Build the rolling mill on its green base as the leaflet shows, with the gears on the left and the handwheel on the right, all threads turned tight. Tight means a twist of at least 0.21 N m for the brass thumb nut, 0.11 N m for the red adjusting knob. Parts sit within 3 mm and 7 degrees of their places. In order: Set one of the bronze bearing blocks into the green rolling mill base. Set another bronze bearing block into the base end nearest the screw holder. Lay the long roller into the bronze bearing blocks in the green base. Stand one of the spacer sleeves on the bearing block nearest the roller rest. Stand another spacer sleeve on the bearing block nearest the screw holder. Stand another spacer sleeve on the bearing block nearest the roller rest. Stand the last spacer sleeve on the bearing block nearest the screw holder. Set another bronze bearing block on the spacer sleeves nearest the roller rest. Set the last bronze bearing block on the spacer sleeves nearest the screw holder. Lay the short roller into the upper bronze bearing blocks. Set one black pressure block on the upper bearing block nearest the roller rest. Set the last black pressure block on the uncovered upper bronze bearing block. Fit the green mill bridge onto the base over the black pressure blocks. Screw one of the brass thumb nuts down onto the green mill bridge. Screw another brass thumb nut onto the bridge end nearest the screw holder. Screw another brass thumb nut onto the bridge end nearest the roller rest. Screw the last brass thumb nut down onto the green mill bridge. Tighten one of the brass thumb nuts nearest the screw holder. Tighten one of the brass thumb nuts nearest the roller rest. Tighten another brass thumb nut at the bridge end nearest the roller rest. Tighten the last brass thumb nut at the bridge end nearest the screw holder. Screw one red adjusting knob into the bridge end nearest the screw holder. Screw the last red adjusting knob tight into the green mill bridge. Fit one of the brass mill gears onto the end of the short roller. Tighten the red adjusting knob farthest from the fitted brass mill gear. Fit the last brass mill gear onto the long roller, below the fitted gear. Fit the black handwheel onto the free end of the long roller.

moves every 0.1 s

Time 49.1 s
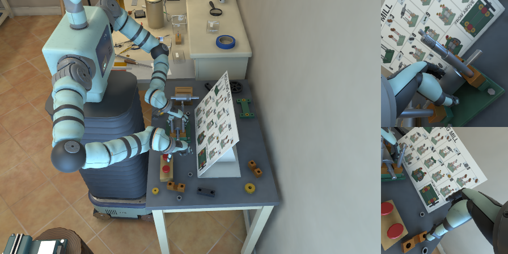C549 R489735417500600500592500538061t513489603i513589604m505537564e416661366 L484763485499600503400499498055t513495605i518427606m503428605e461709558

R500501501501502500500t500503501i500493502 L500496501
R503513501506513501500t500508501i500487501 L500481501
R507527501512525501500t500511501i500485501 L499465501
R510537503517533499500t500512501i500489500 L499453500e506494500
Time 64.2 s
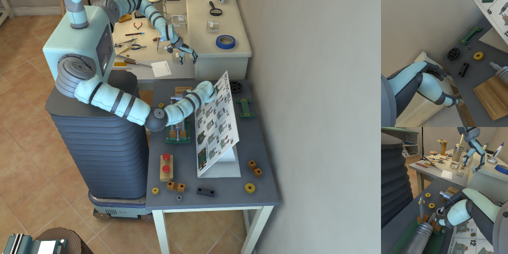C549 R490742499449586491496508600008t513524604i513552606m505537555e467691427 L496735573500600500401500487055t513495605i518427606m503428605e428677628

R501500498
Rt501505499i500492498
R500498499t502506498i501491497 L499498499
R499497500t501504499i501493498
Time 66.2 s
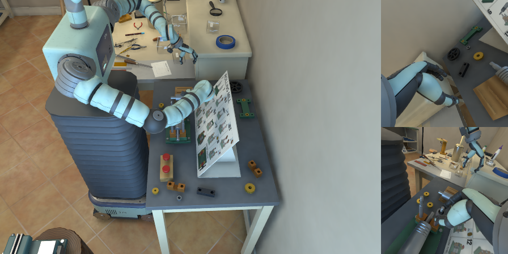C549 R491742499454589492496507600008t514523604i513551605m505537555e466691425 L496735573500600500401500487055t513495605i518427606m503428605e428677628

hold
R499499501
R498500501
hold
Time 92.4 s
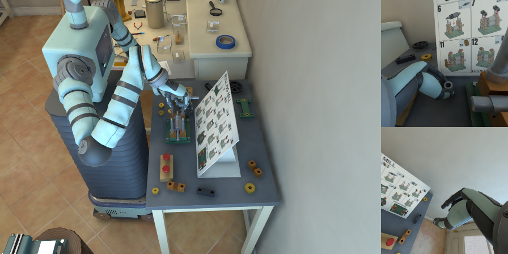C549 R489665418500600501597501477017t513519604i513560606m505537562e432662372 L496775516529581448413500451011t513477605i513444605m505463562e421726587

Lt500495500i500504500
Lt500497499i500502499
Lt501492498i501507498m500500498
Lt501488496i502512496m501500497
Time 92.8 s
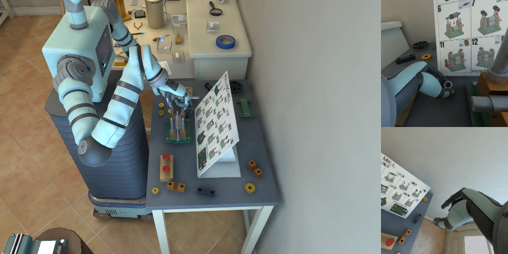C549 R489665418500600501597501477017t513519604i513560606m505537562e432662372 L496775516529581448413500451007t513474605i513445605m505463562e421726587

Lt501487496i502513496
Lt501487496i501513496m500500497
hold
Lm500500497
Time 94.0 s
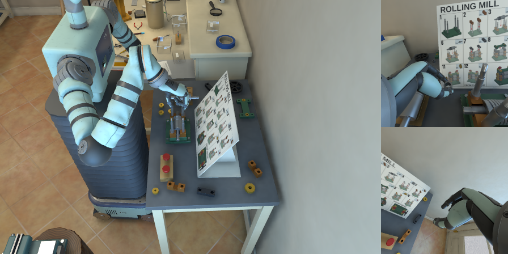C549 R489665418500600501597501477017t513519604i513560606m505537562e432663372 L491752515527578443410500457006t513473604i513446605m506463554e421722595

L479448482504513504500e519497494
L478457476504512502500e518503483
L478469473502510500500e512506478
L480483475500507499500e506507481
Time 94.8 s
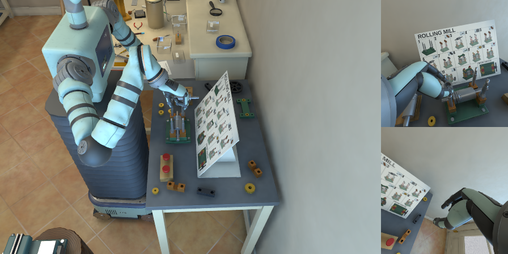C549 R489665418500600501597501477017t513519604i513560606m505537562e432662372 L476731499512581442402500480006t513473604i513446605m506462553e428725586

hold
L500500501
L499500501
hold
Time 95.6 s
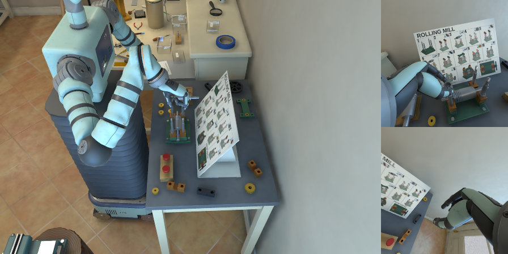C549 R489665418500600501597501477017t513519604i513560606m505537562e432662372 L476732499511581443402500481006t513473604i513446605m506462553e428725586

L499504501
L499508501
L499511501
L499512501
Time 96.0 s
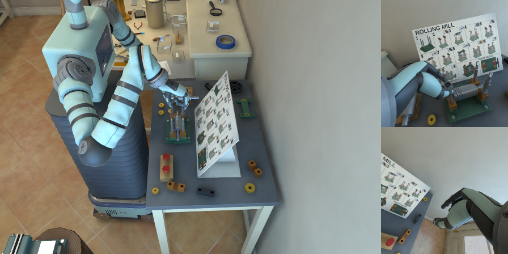C549 R489665418500600501597501477017t513519604i513560606m505537562e432662372 L476737499511583445402500481006t513473604i513446605m506462553e427725586

L499511501
L499509501e501498504
L499507501e502498503
L500504501e500499502
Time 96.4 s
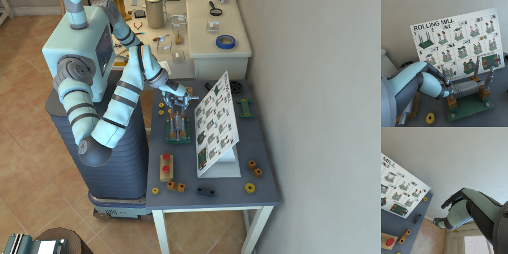C549 R489665418500600501597501477017t513519604i513560606m505537562e432662372 L476741499511583445402501481006t513473604i513446605m506462553e427724588

L499503501e500499501
L499503501
hold
hold
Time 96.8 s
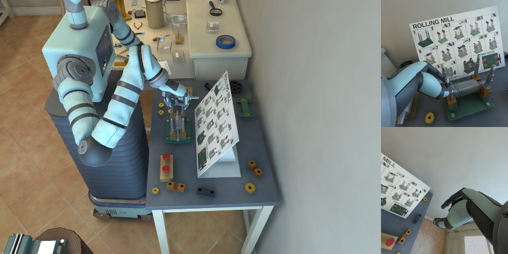C549 R489665418500600501597501477017t513519604i513560606m505537562e432662372 L476742499511583445402500481006t513473604i513446605m506462553e427724588

hold
L499511501
L499523501t500487496
L498526501e497499503
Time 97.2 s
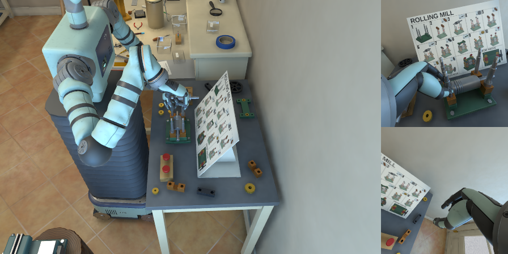C549 R489665418500600501597501477017t513519604i513560606m505537562e432662372 L476748499511583445402500481006t513473604i513446605m506462553e425724589

L498524501e499499502
L499518501
L499510501
L499504501
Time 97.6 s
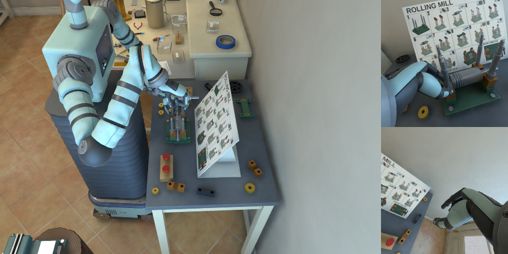C549 R489665418500600501597501477017t513519604i513560606m505537562e432662372 L476757499511583445402501481006t512473604i513446605m506462553e425724590

L499502501
L499501501
L499500501
L499500501
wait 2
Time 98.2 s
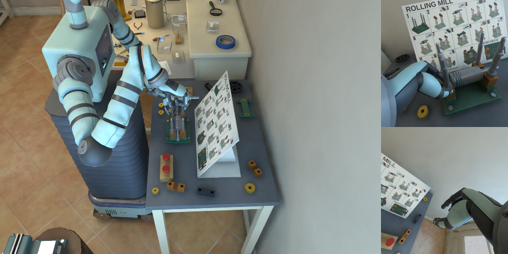C549 R489665418500600501597501477017t513519604i513560606m505537562e432662372 L476757499511583445402500481006t512473604i513446605m506462553e425724590

Lt501494498i501507498
Lt500501500i500501500
Li500499500
Lt500501500i500498500
Lt500502500i500498500
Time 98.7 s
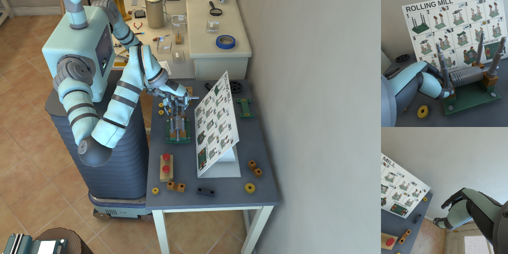C549 R489665418500600501597501477017t513519604i513560606m505537562e432662372 L476757499511583445402500481009t512474604i513444605m506462553e425724590

Lt500503500i500497500
Lt500506500i500494500m500501503
Li500493500m500501506
Li500494500m500501506
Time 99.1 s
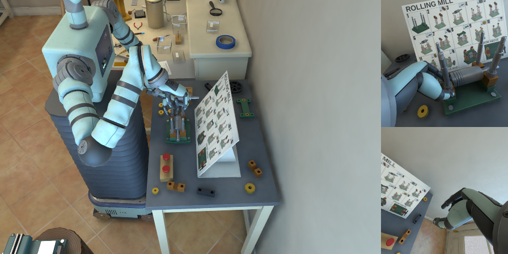C549 R489665418500600501597501477017t513519604i513560606m505537562e432662372 L476758499511583445402500481016t512479605i513439605m506463556e424724590

L499496501i500500501m500500505
L499480501i500503500m500500504
L499463501e505499498
L499450500e508500493
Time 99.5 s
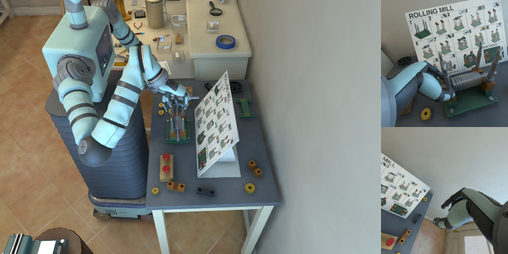C549 R489665418500600501597501477017t513519604i513560606m505537562e432662372 L476752499511583445402500481017t512481604i513439605m506464561e425724589

L502442501500501500500t501500500e512501489
L513442506501507503500e528490497
L524447513502514505500e544475511
L529449519502520505500e550460523
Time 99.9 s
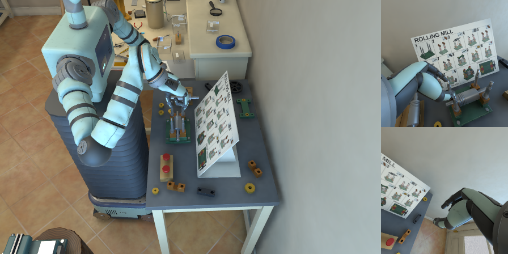C549 R489665417500600501597500477017t513519604i513560606m505537562e432662372 L482725502502584445400497492016t513481604i513440605m506464562e437719589

L530449523503522504500e547450529
L523446526504521501500e536447529
L515444527504520498500e524450527
L510444528503520496500e515455524
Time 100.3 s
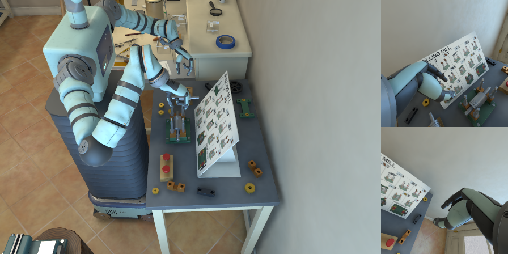C549 R490665418500600501597501477017t513519604i513560606m505537562e432662371 L492702513484587453403495523016t513481604i513440605m506464562e454696602

L508446528502520495500e509461521
L508451526501520496500e506468515
L509457524500520498500e506474508
L508466519500517499500e506480504
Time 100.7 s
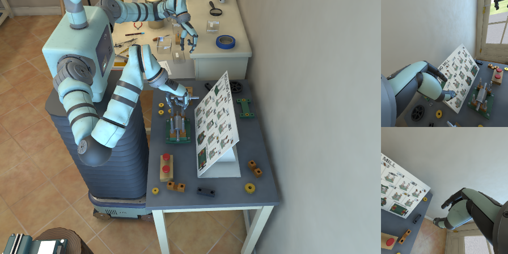C549 R489665418500600501597500477017t513519604i513560606m505537562e432662371 L496680525476589461414500552016t513481604i513440605m506464562e457681609

L505476514499513500500e505486501
L502487507500507500500e503493500
L499495502500502500500
hold
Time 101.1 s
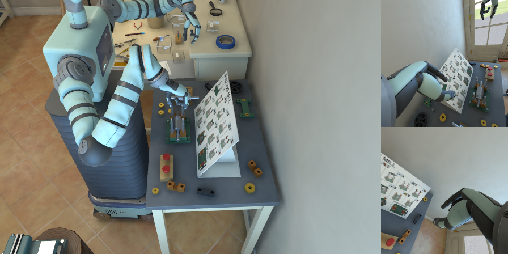C549 R489665418500600501597501477017t513519604i513560606m505537562e432662371 L498674529472589464421500562016t513481604i513440605m506464562e458677610

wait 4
L499499500
hold
L499499500
hold
hold
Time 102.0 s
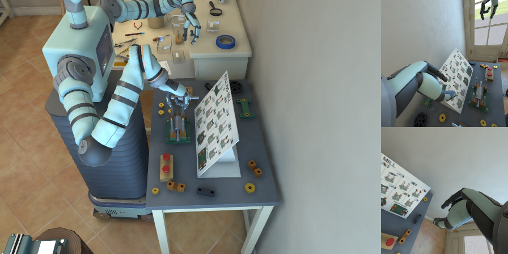C549 R489665418500600501597501477017t513519604i513560606m505537562e432662371 L498674529472589464421500562016t513481604i513440605m506464562e458677609

B500496500
B501484500
B503470500
B503465500
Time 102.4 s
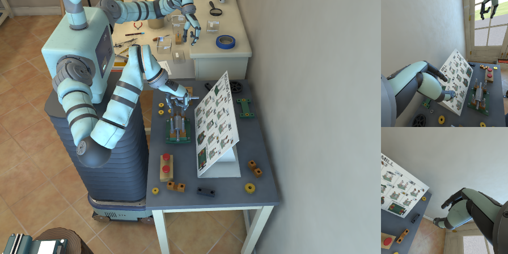C549 R489664416500600500597500477017t513519604i513560606m505537562e432663365 L498674527472589463421501562016t513481604i513440605m506464562e459677602

B502470499
B501484499
hold
hold
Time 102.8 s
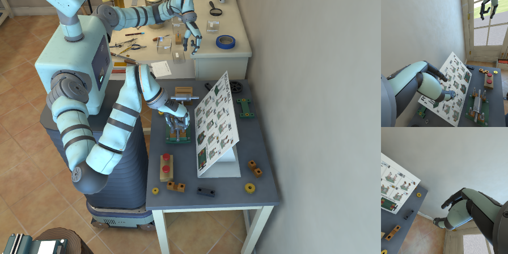C549 R490666399500600502597501477017t513519604i513560606m505537562e432662356 L498673510472589465422500562016t513481604i513440605m506464562e458678595

hold
hold
L499498490
hold
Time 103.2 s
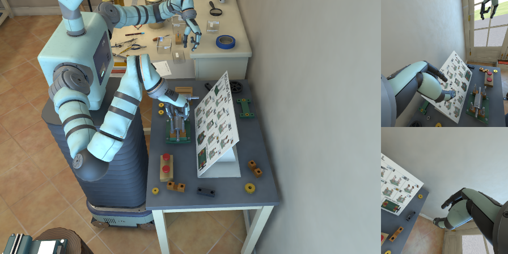C549 R490665405500600500597500477017t513519604i513560606m505537562e432662357 L498674516472589463421501562016t513481604i513440605m506464562e459677595

hold
hold
hold
hold
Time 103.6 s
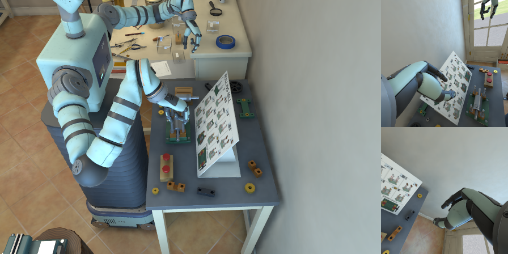C549 R489665403500600501597501477017t513519604i513560606m505537562e432662357 L498674513472589464421500562016t513481604i513440605m506464562e459677594

R499500501e497498498 L499501501
R499505499e491490495 L499504498e499496506
R499510498e487488493 L499509498e498495510
R499513498e487492494 L499513500e499501509
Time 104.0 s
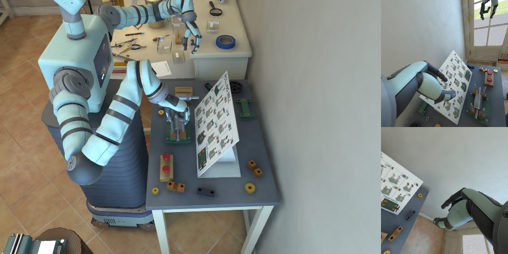C549 R490667403500600500597501477017t513519604i513560606m505537562e428659355 L498676514472589464421500562016t513481604i513440605m506464562e458677597

R499516500e489497495 L499517501e500506508
R500520501e490501496 L500520501e501510507
R500524501e491504497 L500524501e501514506
R499525501500500501500e492506498 L500525501500500501500e500515506
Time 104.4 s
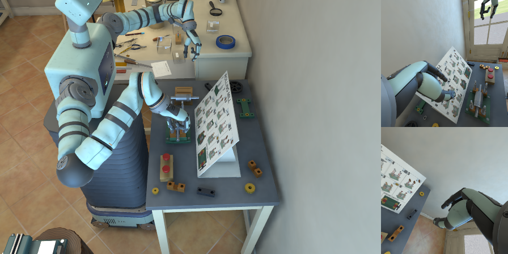C549 R490678403499600500597501477017t513519604i513560606m505537562e423659353 L499687513472589464421500562016t513481604i513440605m506464562e458681600

R499521500e495507499 L499521501e501514505
R499518500e496509499 L499518500e502514504
R498516500e496510500 L499517500e503514503
R499517500e496511500 L499518500e503515503
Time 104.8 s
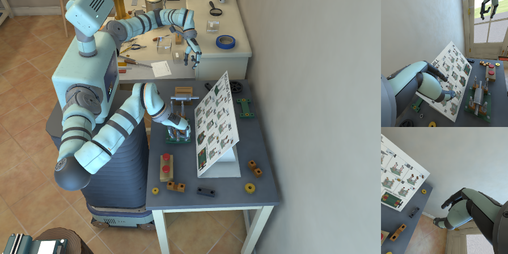C549 R490687403499600500597502477017t513519604i513560606m505537562e421662352 L499696513471589464421499562016t513481604i513440605m506464562e459687602

R499519500e496511500 L499519501e503516504
R499520500e495511501 L499520501e503517504
R499520500e495510501 L499521500e504518503
R499519500e495509502 L499519500e504517503
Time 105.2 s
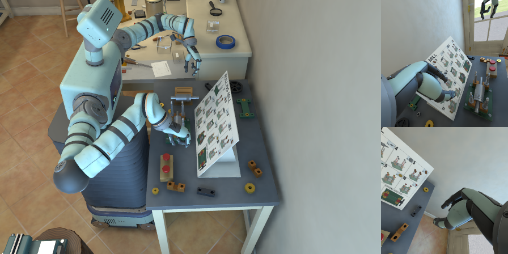C549 R490698403499600500597501477017t513519604i513560606m505537562e419667353 L499707514471589464421499562016t513481604i513440605m506464562e460695604

R498519500e493505504 L499518500e504517503
R498519500e490500507 L499518501e504516503
R499519500e488495511 L499519500e504517503
R499520500e487494513 L499520500e504518503
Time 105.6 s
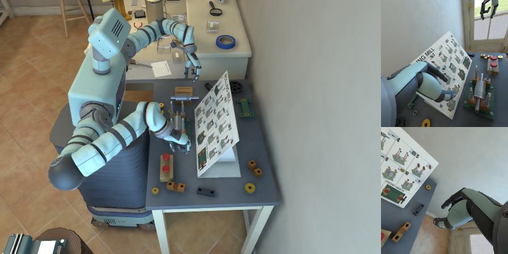C549 R490707403498600500597502477017t513519604i513560606m505537562e414666356 L499716513471589464421499562016t513481604i513440605m506464562e461702606

R499518500e489497513 L499519501e504517503
R499516500e492503512 L499516501e504515503
R498516500e493507512 L499516500e505516503
R498519500e493509512 L498519500e504517503
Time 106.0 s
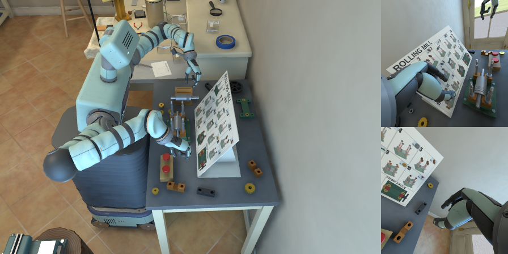C549 R491715403499600500597501477017t513519604i513560606m505537562e409666362 L499723514471589464421499562016t513481604i513440605m506464562e463709607

R499519500e494512511 L499519500e504517503
R499518500e495514511 L499519500e505517502
R498518499e494515512 L499518500e504517502
R498517499e494516512 L498516500e504516502
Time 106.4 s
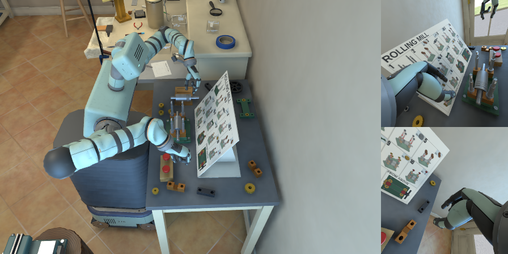C549 R491724403499600500597501477017t513519604i513560606m505537562e405672368 L499733514471589464421499562016t513481604i513440605m506464562e464716609

R498516500e494518512 L498517500e503516502
R497515500e493520513 L498515500e504516502
R497512500e493522512 L498511500e504515502
R498507500e496518506 L498507500e502509501
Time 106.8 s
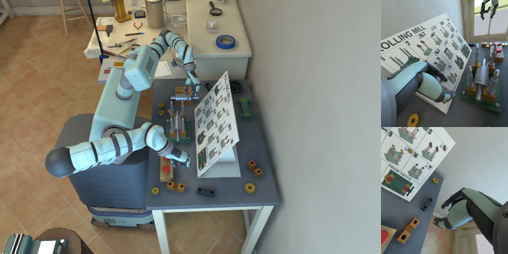C549 R490731403499600500597501477017t513519604i513560606m505537562e401681374 L499740514471589464421499562016t513481604i513440605m506464562e465722610

R498502500500500499500e500511500 L497502500500500499500e500503501
R497499499 Le499500501
hold
R499500500
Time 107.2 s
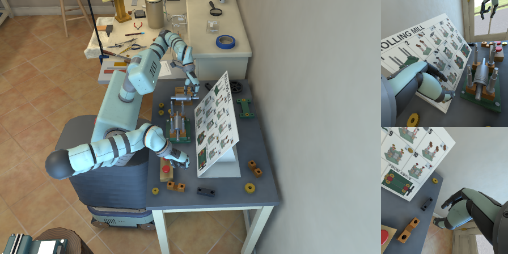C549 R489732403500600500597500477017t513519604i513560606m505537562e399684374 L498741514472589464421500562016t513481604i513440605m506464562e465722610

hold
hold
L508494514501502498500t500504500i500496500
L518489529503504495500
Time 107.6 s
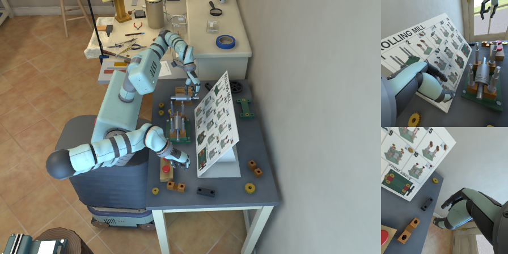C549 R490732403500600500597500477017t513519604i513560606m505537562e400684374 L500740516473590465422501563017t513481604i513440605m506464562e463721611

L526486539505505494500
L532485543506506494500
L536485544507506494500
L539485542508506495500
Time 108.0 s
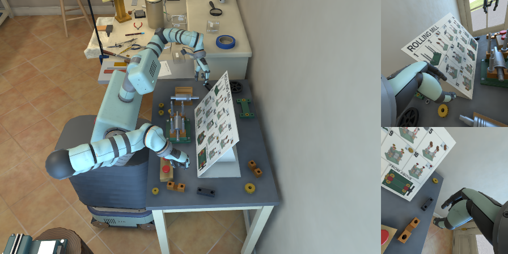C549 R490732403500600500597500477017t513519604i513560606m505537562e400684374 L514734535479594474428502569022t513484604i513436605m506464562e460720612

L543486537509505498500
L549488531510505501500
L555493519512505506500
L558499505513505510500
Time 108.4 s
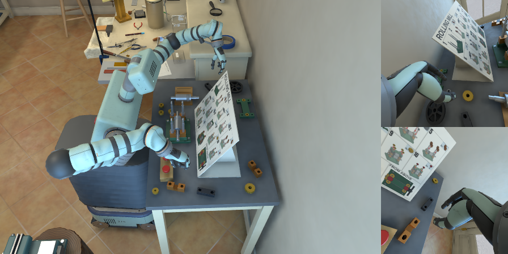C549 R490732403500600500597500477017t513519604i513560606m505537562e400684374 L532729548476596487433494574022t513485604i513436605m506464562e479723602

L556511491511510510500
L548524483506517508500
L529540482498526503500
L510552485490532498500
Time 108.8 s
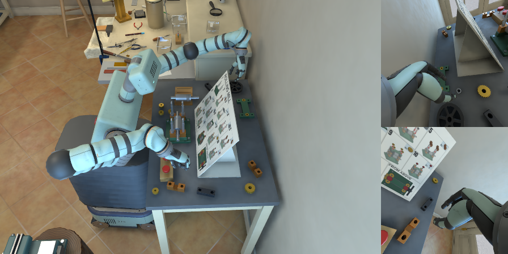C549 R490733403500600500597500477017t513519604i513560606m505537562e400684374 L556740544462592504459479589022t513485604i513436605m506464562e500724579

L499553491487530497500
L495547496487524498500
L495538498491515499500
L496529499495508499500
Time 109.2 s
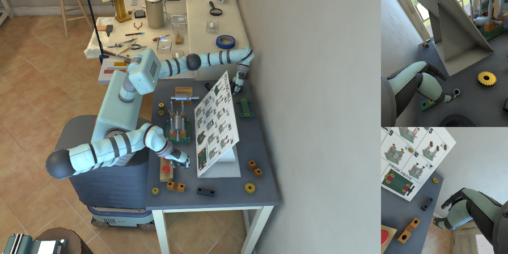C549 R490732403500600500597500477017t513519604i513560606m505537562e399684374 L555762542465594500493497600022t513485604i513436605m506464562e502738576

L497518499497504499500
L498510500
L498505500
hold
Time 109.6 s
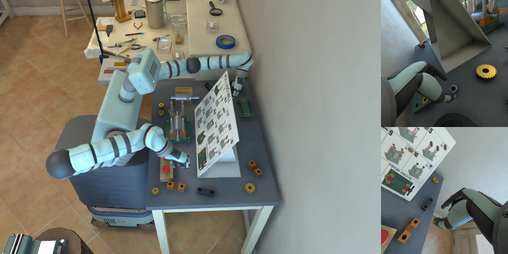C549 R490732403500600500597500477017t513519604i513560606m505537562e399684374 L555768542466594499496500600022t513485604i513436605m506464562e501742576

L499500500
hold
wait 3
L498498500
L498498499
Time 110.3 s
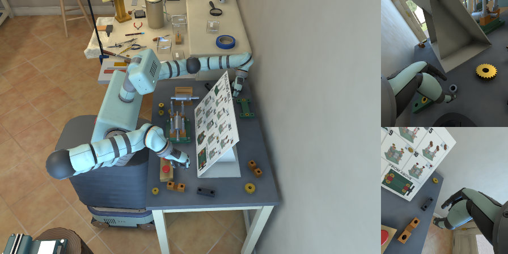C549 R490733403500600500597500477017t513519604i513560606m505537562e400684374 L555768542466594499496500600022t513485604i513436605m506464562e501742576

L498498499
hold
hold
L496508499
L493516498
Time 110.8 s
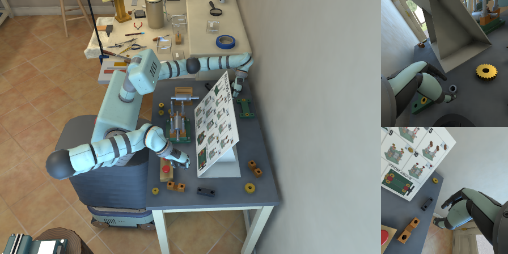C549 R490733403500600500597500477017t513519604i513560606m505537562e400684374 L554770541466594499496500600022t513485604i513436605m506464562e501744576

L494514499
L497509500
L499504500
hold
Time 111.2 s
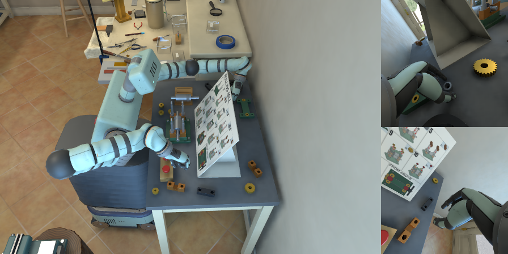C549 R490733403500600500597500477017t513519604i513560606m505537562e400684374 L553775541466594499496500600022t513485604i513436605m506464562e499747577

hold
hold
Lt500494500i500504500
Lt499494500
Li500504500
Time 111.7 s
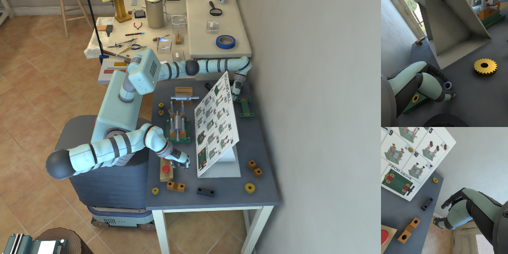C549 R490733403500600500597500477017t513519604i513560606m505537562e400684374 L553775541466594499496500600017t513481605i513440605m506464562e500747577

Lt499495500i500504500
Lt499495500i500504500
Li500504500
Lt500495500i500504500
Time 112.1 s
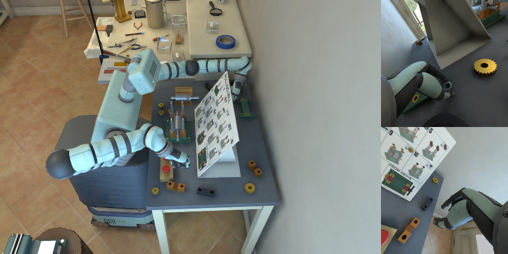C549 R490733403500600500597500477017t513519604i513560606m505537562e400684374 L553775541466594499496500600012t513478605i513444605m506464562e500747577

Lt499495499i500504500
Lt499494499i500504500
Lt499499499i500501500
Lt500494499i501505499
